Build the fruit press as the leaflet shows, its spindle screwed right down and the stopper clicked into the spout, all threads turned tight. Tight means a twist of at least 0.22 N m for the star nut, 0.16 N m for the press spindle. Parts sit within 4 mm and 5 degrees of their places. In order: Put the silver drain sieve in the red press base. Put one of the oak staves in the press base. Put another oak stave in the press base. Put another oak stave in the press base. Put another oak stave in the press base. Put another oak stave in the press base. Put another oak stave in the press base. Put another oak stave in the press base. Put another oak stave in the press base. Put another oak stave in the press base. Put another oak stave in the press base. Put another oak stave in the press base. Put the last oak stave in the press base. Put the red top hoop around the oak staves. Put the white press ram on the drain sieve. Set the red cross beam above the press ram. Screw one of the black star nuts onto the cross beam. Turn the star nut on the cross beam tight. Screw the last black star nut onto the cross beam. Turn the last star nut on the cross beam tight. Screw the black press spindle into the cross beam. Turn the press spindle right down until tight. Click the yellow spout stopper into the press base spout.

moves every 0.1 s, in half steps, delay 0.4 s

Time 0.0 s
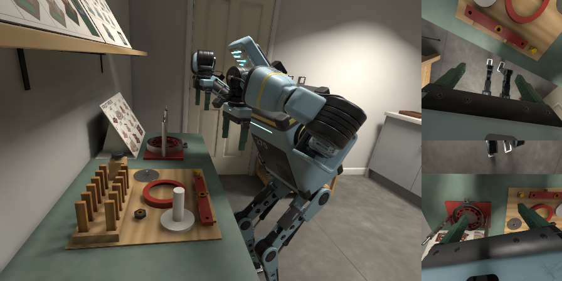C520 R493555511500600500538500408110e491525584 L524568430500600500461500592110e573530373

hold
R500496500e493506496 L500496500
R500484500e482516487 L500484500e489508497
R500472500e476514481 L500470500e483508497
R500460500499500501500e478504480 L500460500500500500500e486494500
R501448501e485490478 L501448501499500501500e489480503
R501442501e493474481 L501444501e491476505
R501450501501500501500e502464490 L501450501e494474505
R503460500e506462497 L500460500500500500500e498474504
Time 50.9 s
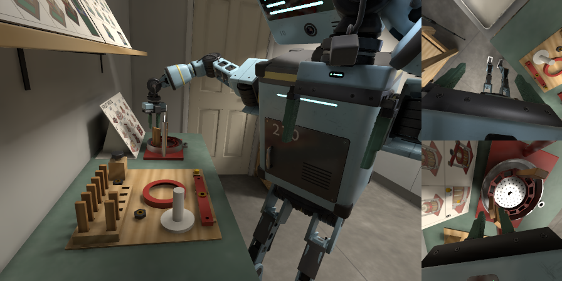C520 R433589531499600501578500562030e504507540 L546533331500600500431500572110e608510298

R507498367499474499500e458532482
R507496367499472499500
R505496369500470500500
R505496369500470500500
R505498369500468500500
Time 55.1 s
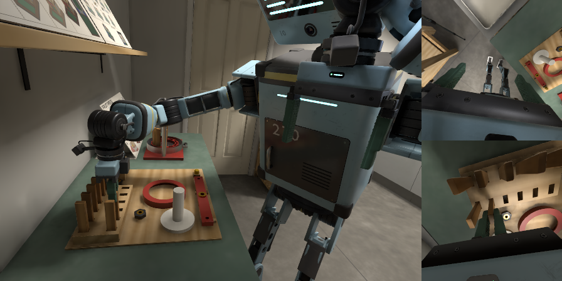C520 R439601385500600500484500599011e464552457 L546533331500600500431500572110e607511298

R573470571501520499500e491478583
R581480591501524499500e499488598
R576482604501528499500e507492603
R562478612500530497500e514482611
R545476620502530496500e524470618
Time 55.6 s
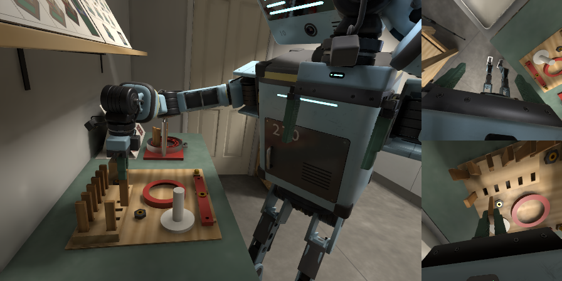C520 R446585392498600500492500600011e461546464 L546533330500600500431500572110e608511298

R529474624503532497500e533458623
R516472625501534499500
R509474626501534499500
R504470626499536499500
R502470627499536499500
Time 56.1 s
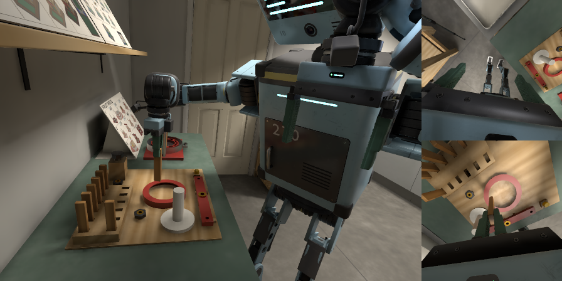C520 R463578421499600500518500598011e464541493 L546533331500600500431500572110e607511298

R502470627501536499500
R504470626501538499500
R505470625500538500500
R506470623500536500500e627444553
R508470625500536500500e621462540
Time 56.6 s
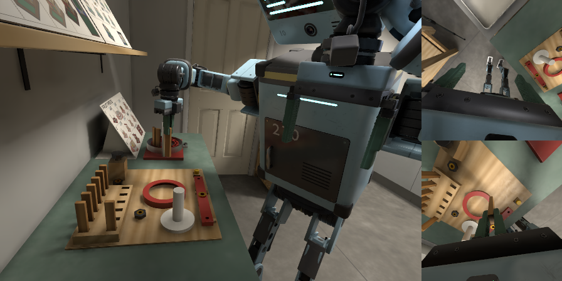C520 R465571456499600500549500587011e483522527 L546533331500600500431500572110e608511298

R502472625500536500500e610472529
R494472624501536499500e591480518
R478478620501534499500e559488507
R454482615501532501500e524494502
R431486604501532501500e483498497
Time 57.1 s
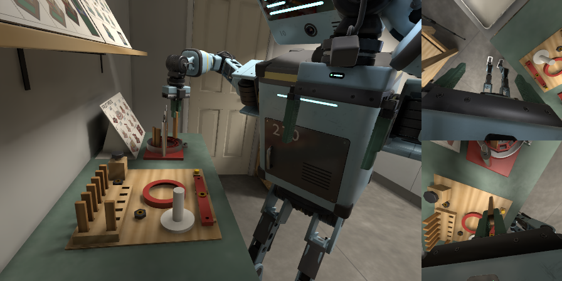C520 R466562490499600500576501565011e517504545 L546533331500600500431500572110e607511298

R410492591501530499500e448504491
R396502579501528499500e425510485
R392510572501526501500e416518481
R404528561501524501500e420524479
R425552543501520501500e434528483
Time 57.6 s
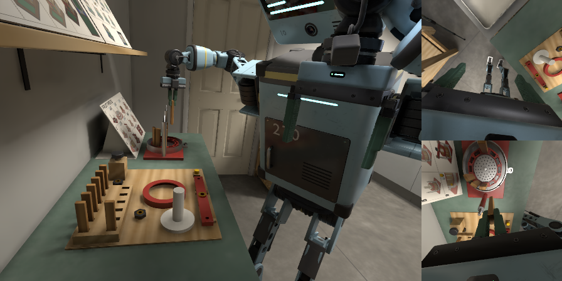C520 R455557522500600500593500537011e530501547 L546533331500600500431500572110e608510298

R451582524501514501500e454528489
R477606508e473526495
R492602500503502500500e483522497
R499578496e489516497
R500548497
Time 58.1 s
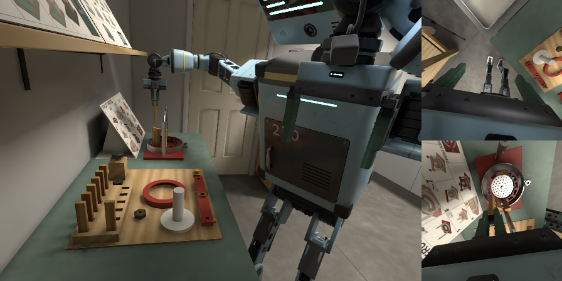C520 R433563538500600500598500517011e510506543 L546533331500600500431500572110e607511298

R500520497
hold
R500500500
hold
R500510500
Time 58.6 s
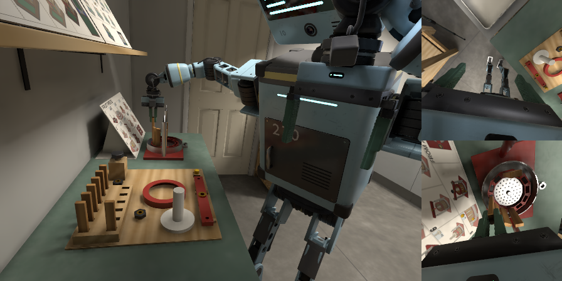C520 R430585539500600501599500514011e505511542 L546533331500600500431500572110e608511298

R499528499
R499538499
R497536500
R500530500
R500528500
R500522500
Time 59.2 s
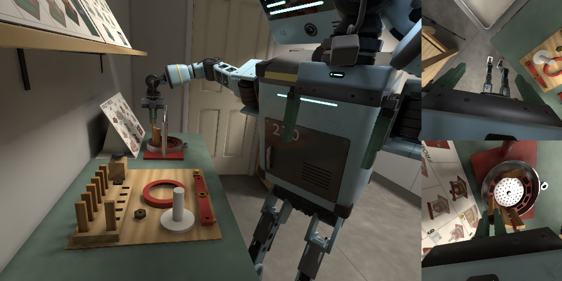C520 R430587539500600501599500514011e504512541 L546533331500600500431500572110e608511298

hold
hold
hold
R499506501500500500519
hold
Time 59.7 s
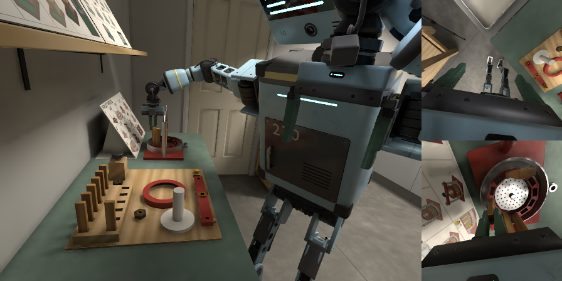C520 R430596539500600501599500515011e502513540 L546533331500600500431500572110e608511298

hold
hold
R501494499
R500470500
R500446497500498500500e515492507
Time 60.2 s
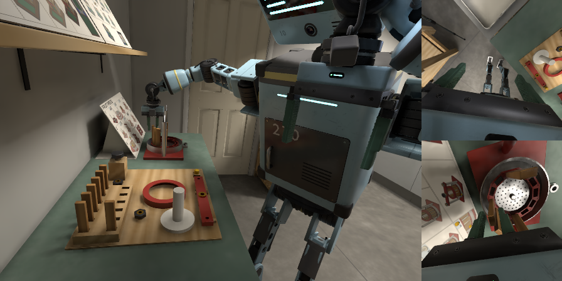C520 R430597539500600501599500515030e501514540 L546533331500600500431500572110e608511298

R505446476500494500500
R506460448500488500500
R507478411501480499500
R508492380499474499500
R509498367499468499500
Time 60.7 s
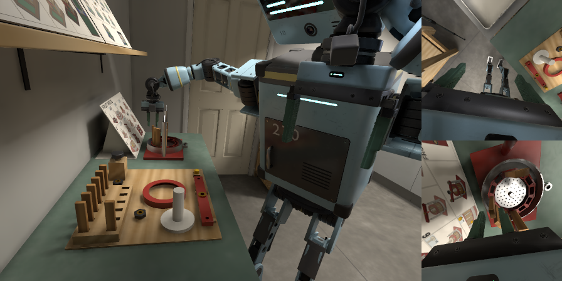C520 R430589538500600501599500515030e503512541 L546533331500600500431500572110e608510298

R508498366500466500500e465520483
R509496364500464500500e458530479
R509496364500462500500
R509498367500460500500
R509498367499458499500
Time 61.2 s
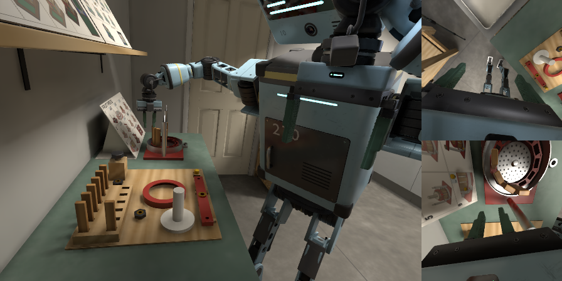C520 R432585510500600501593500538030e501511540 L546533331500600500431500572110e608510298

R509496364499456499500
R508496366500456500500
R508498366499456501500
R508498366499456501500
R509496364500458500500
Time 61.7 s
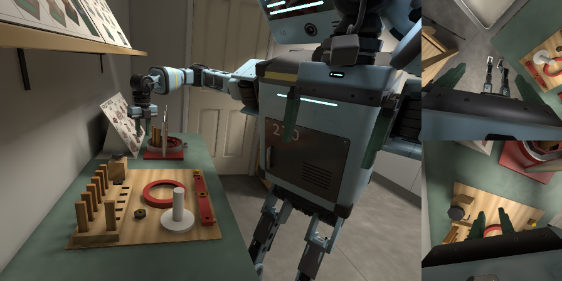C520 R434584473500600501572499569030e487520531 L546533331500600500431500572110e607510298

R509496364500458500500e446536391
R508496366500458500500
R508496366500460500500
R509498364499462501500
R509498364499464501500
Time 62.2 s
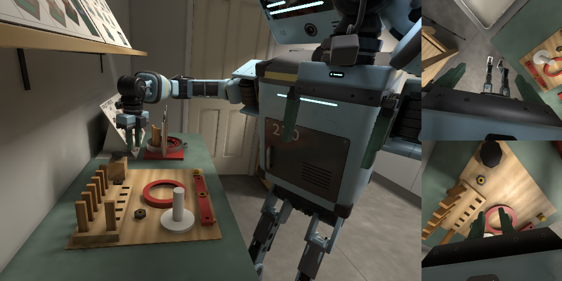C520 R436584435500600501538499593030e469535508 L546533331500600500431500572110e607510298

R508496366500466500500
R508498369499470501500
R507506386499476501500
R505516410499482501500
R503530448499490501500
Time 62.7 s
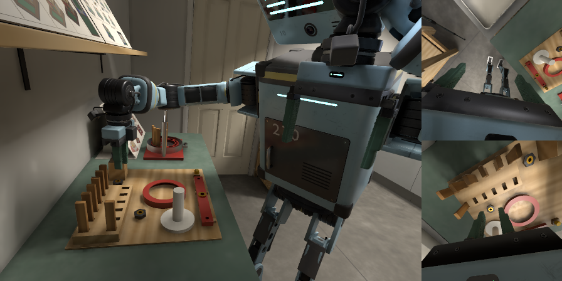C520 R439583398500600501502499600030e460540474 L546533331500600500431500572110e607510298

R500542483499496501500
R497530500
hold
hold
R500502500500500500500
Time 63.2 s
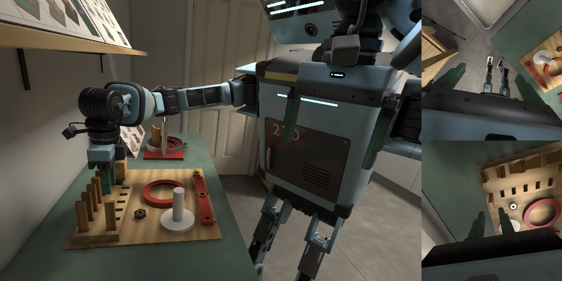C520 R441587374500600501484499599030e463541447 L546533330500600500431500572110e608510298

R500506500
R499524499
R499542499
R500552500
R499546499
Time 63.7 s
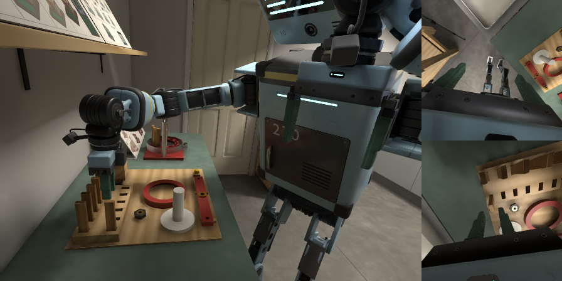C520 R440590374499600500484500599030e463542447 L546533331500600500431500572110e608511298

R500526500
R500508500
hold
hold
R500500500500500500470
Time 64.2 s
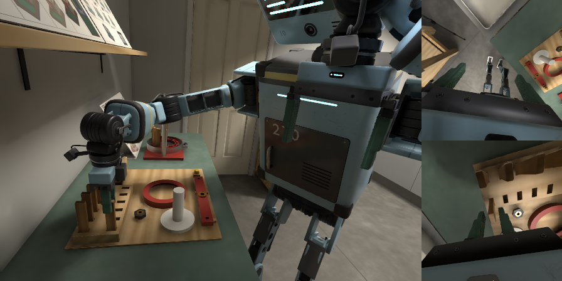C520 R440601374500600500484499599030e464547447 L546533331500600500431500572110e608511298

hold
hold
hold
R500494500
R500462500
R503430503500502500500
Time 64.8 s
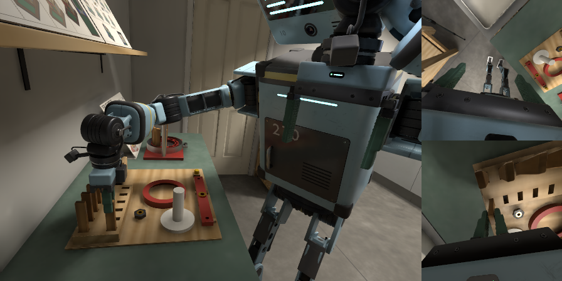C520 R440601374499600500484500599012e464547447 L546533331500600500431500572110e608511298

R519428518500508500500
R539444538500514500500
R561464561500522500500
R578476580500528497500
R575482600500532497500e493500600
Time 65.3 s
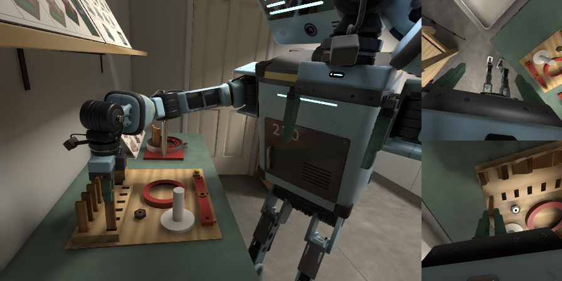C520 R441591375499600500485500599011e464544448 L546533331500600500431500572110e608510298

R561478613501536499500e497490610
R539476623503540497500e507484618
R516476628502542496500
R495474629500544497500
R482476630501546499500
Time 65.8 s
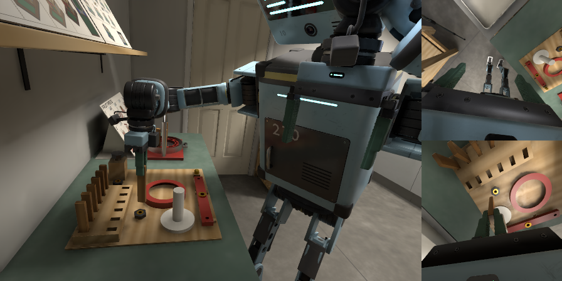C520 R456583392498600499506501600011e461543468 L546533331500600500431500572110e608511298

R474472627501546499500
R471472627501546499500
R470472625500548500500
R470472625500550500500
R470472625500548500500
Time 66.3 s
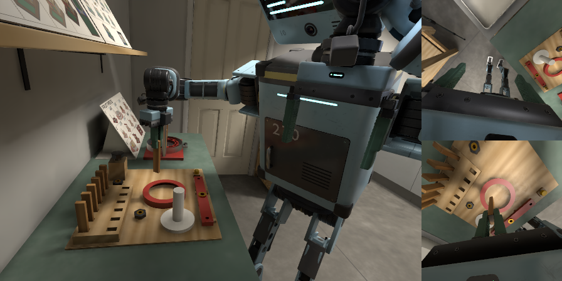C520 R459575426499600500545501589011e466535501 L546533331500600500431500572110e608511298

R468474624500548500500e579454569
R468472624501548499500e575464556
R468472624500548500500e571468546
R468474624500548500500e565472537
R470476625501546501500e556476527
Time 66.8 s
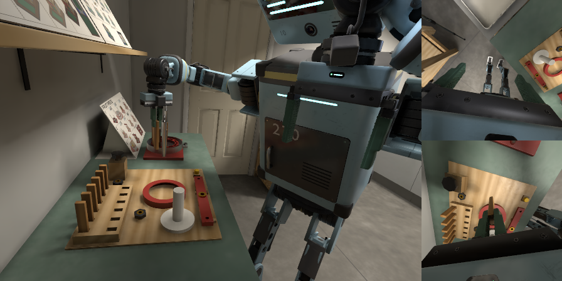C520 R450567464499600500582501557011e485520529 L546533331500600500431500572110e608510298

R470480625503544500500e546482520
R468480626500542500500e536486515
R470486628500540500500e527490511
R470492628503540500500e517492506
R470500625503538500500e503496500
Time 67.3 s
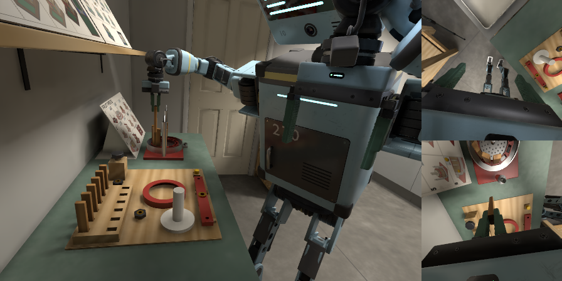C520 R442560498499600500599501515011e504512542 L546534331500600500431500572110e607511298

R471512624501534501500e496502498
R476536603501528501500
R482562574501524501500
R488590539503514500500
R494610511500506500500
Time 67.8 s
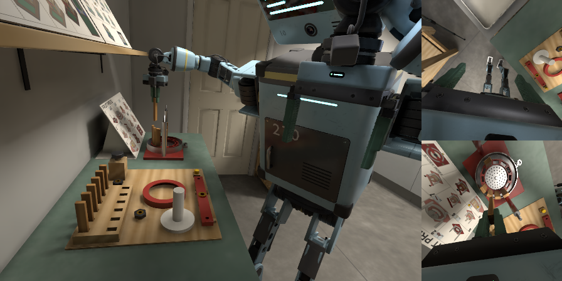C520 R435557530500600501598500481011e510509544 L546533331500600500431500572110e608511298

R497596500500502500500e492524500
R499568499
R500536497
hold
hold
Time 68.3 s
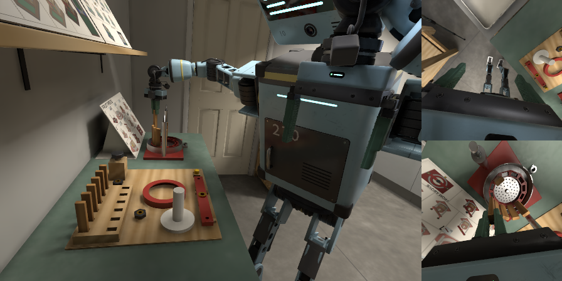C520 R431576548500600501593501464011e508513543 L546533331500600500431500572110e607511298

hold
R499518499
R499536499
R500540500
R500534500
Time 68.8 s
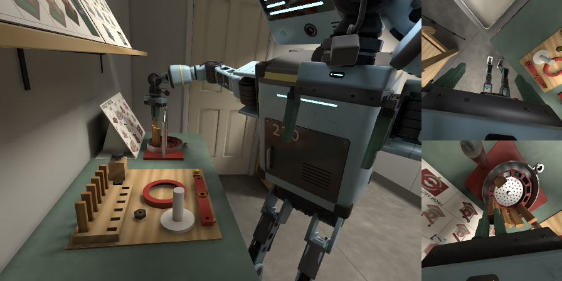C520 R431585548500600501593501463011e507515543 L546533331500600500431500572110e607511298

R500530500
R500528500
R500516500
R500506500
hold
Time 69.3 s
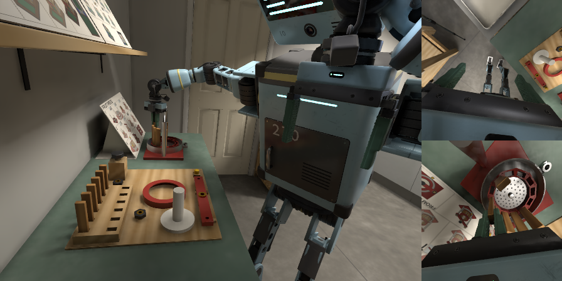C520 R431594547500600501593501463011e505516543 L546533331500600500431500572110e607511298

hold
R500506500500500500519
hold
hold
hold
R500484500
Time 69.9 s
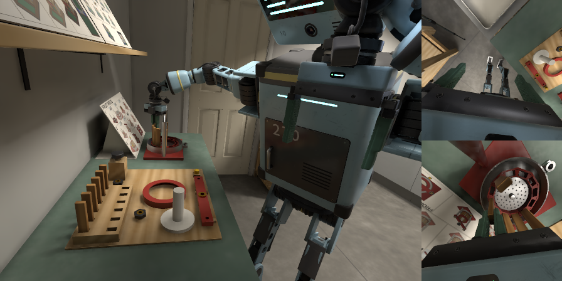C520 R431596547500600501593501463011e504517542 L546533330500600500431500572110e607511298

R500456500e511496506
R500444494500494500500
R499452479500480500500
R494470456500464500500
R491486432500450500500
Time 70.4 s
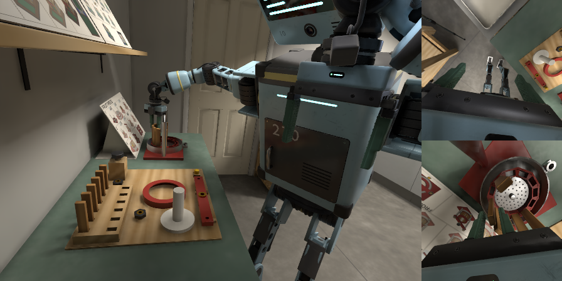C520 R431597547500600501593501463030e504517542 L546533331500600500431500572110e607511298

R488496418500440500500
R488498415500438500500e482514492
R490496416500436500500
R490496419500436500500
R490498419500436500500
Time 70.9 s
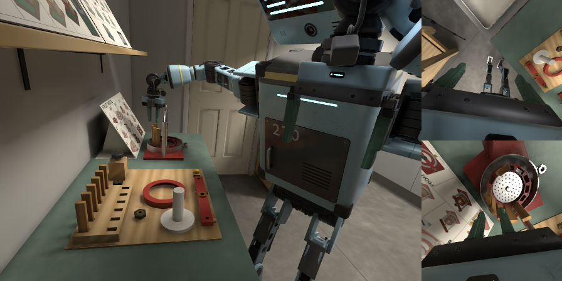C520 R430585541499600501598501482030e506515543 L546533331500600500431500572110e607511298

R490498416500436500500
R490498416500438500500
R488498415500438500500
R488498409499436499500
R489496403500436500500
